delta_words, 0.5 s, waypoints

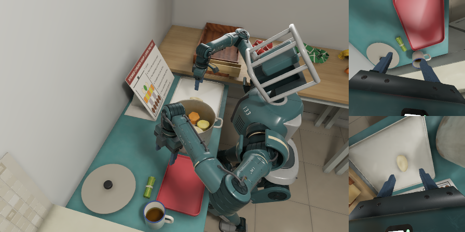R 160 818 1020, -1 100 -1, -40 -1 -92, 64. L -14 748 503, -13 98 -12, 63 -1 -77, 74. Base. Camera 985, 2 73 69, 100 -3 0

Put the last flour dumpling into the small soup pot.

R right 3 down 110 away 23 ccw 1 L right 0 B500500500
